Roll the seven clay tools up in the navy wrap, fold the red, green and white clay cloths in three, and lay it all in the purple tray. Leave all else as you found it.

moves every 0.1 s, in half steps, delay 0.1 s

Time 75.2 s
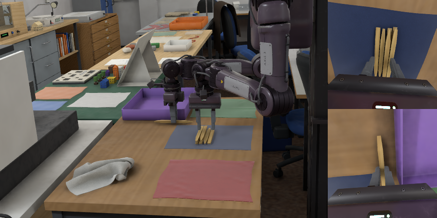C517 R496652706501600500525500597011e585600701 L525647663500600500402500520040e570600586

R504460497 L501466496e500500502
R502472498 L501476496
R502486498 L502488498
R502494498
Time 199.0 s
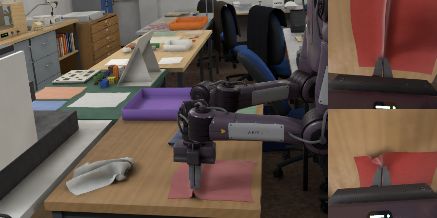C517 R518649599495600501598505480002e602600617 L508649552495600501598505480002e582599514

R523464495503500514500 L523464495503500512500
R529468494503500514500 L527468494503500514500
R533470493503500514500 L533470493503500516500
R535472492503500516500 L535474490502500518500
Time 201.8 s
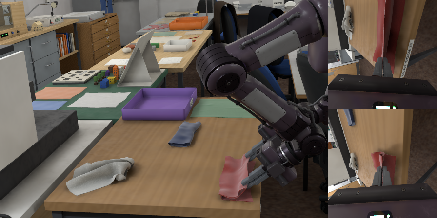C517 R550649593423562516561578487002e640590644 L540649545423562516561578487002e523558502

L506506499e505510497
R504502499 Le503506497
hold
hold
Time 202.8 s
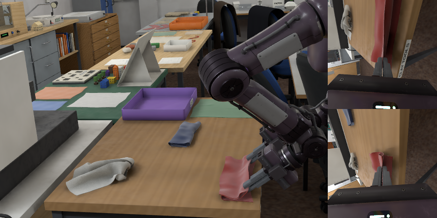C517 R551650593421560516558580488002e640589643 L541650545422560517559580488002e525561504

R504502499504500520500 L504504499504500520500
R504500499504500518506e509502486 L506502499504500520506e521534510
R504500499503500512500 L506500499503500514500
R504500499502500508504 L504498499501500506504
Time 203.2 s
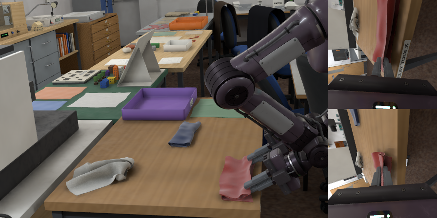C517 R551650593415549518548587490006e642590641 L542650545415549518548587490007e528566506

R504498499 L504498499
R505496497 L506498499
R513494495 L514494497
R522492495 L519492494
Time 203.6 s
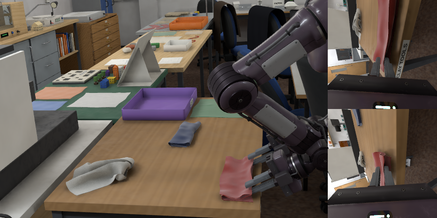C517 R552650592413546518545589491010e642590640 L542650545414547518546588491011e529568506

R527490494e524490497 L527492492
R529490494500500500504e535488490 L529490494500500502504
R527492494e532488489 L527490494
R522494495e525490491 L523492495
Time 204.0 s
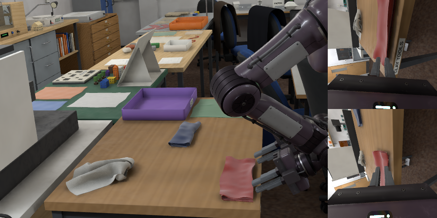C517 R558648591413547518546588490010e649587639 L548648544413546518545589491011e531571505

R514494497e519492492 L514496497
R507496496500500500497e515494493 L506498499500500500497
hold
R502500500
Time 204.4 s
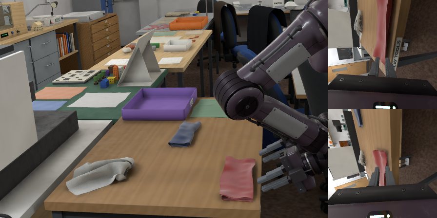C517 R560647591413547518546588490014e652586638 L551647543413546518546589491015e532572505

hold
hold
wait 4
R502500498
hold
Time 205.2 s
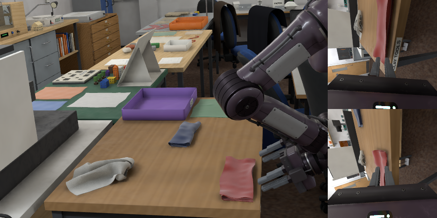C517 R560647591413547518546588490011e652586638 L551647543413547518546589491012e532572505

hold
hold
R500498500500500498532 L502496500500500498532
R498492500499500496500 L500492500499500496500
R494482501498500490500 L494484501498500490500
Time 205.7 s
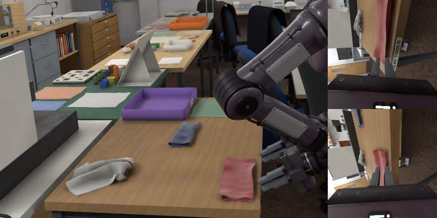C517 R560647591414548518547588490011e652586638 L551647543414548518547588490012e531571504

R489474504496500482500 L487476505496500482500
R479468507497500476500 L479468507495500475500
R469466509496500470500 L469466507494500471500
R457470509493500469500 L457472509493500469500
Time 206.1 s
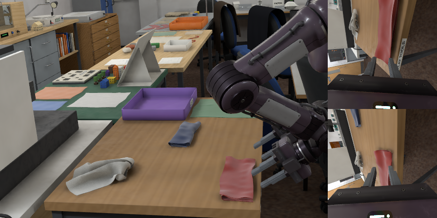C517 R556641592422560517559580488043e651586639 L547641545422561516560579488044e526561493

R447478511493500469500 L450478513493500469500
R449486511495500475500 L452484512497500474500
R459490509495500478500e459526482 L459490511498500480500
R463492510496500480500e457526481 L464492514498500482500
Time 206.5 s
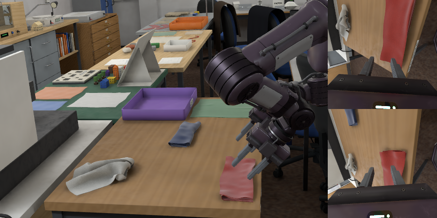C517 R546637594435575514574566485043e646590636 L537637547436576513574565485044e527555477

R465494510496500482500e458524476 L466492513496500482500
R469494509497500484500e458522476 L467492509497502486500
R473494508497500486500e455520479 L468494505497500488500
R473496508497502486500e449518482 L467492509497500488500e559566506
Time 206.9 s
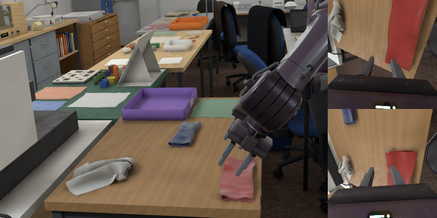C517 R538636596446584511582555484043e637595631 L529636549447584511582554483044e543565462

R471498508497500486500e440516488 L469496507497500486500e543560528
R469498507497500484500e426512506 L465494510497498486500e528554543
R467500507496500482500e411504525 L469500507497498484500e492526547
R467498509496500482500e416496530 L470500511496500482500e435470539
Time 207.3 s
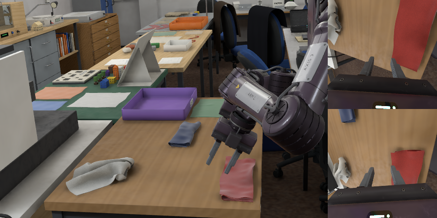C517 R530635597458590509588543482043e619598631 L521636551458590510588543482044e552579469

R464500512496500480500e428496519 L463500510496500480500e405432533
R455502512495500475500e439498493 L455504508493498475500e419436534
R453504510494500473500e445502471 L453506508494500471500e441452539
R461504508495500475500 L459504509495500475500e457464536
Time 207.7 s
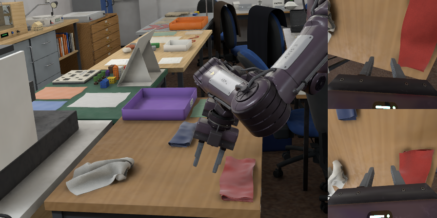C517 R521636600474596506594527481043e604598632 L511637553474596505595527481044e535567477

R473504506496500480500 L469500509496500482500e467472529
R484500503498500490500 L485498505497500488500e479480519
R494498501497500497500 L497498503e490488508
L500498500e497494503
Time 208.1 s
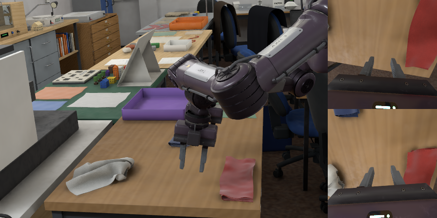C517 R515637601486599504597514480043e598597629 L505637554486599503597514480044e530563481

hold
L502500500
hold
B500499500
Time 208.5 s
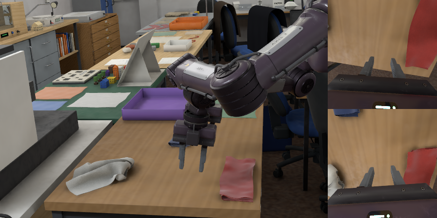C517 R515637601486599503597514480043e598597628 L505637554486599503597514480044e530562481

B500495500
B500488500
L503498503500500500500 B500481500
R504500507 B501474500
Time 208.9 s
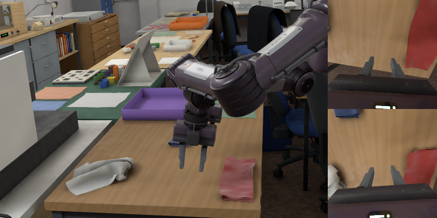C517 R515637604486599503597514480043e599597632 L506637557486599503597514481044e531562486

B501468501
B500462501
B500457501
B501452501
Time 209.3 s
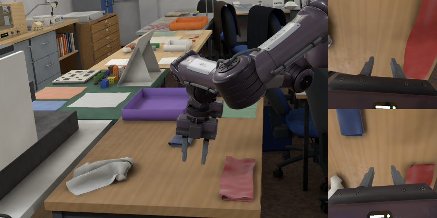C517 R518637619486599503597514480043e602597648 L509637572487599503597514481044e534562502

B501447500
B501442500
B501439501
B501437501
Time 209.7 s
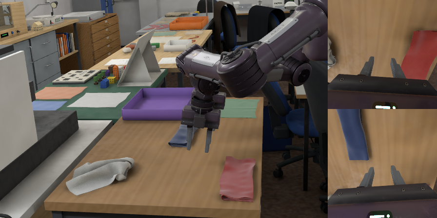C517 R523637643486599503597514480043e607597673 L513637595487599503597514481044e539562526

B501435501
B501433501
B501433501
B501433501
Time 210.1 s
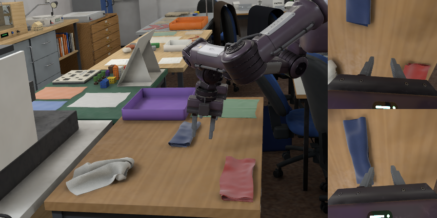C517 R527637667486599503597514481043e611597695 L518637620487599503597514481044e543562547

B501433501
B501434501
B500437501
B500440501
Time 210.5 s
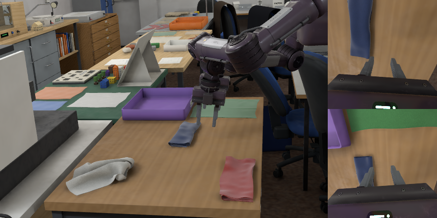C517 R533637700486599503597514481043e617597730 L524637653486599503597514481044e551562583

B501443500
B501447500
B501452501
B501457501
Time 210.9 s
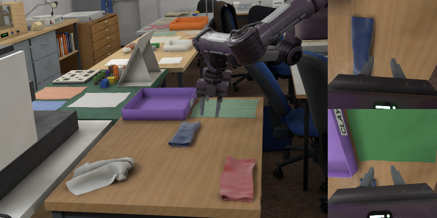C517 R538637724486599502597514481043e622597754 L529637677486599503597514482044e555562606

B500463501
B500469500
B500475500
B500481500
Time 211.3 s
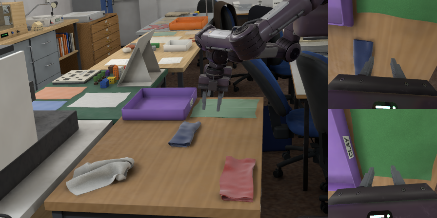C517 R541637740486599502597514481043e624597768 L532637692486599503597514482044e558562620

B500488501
hold
hold
B500500500
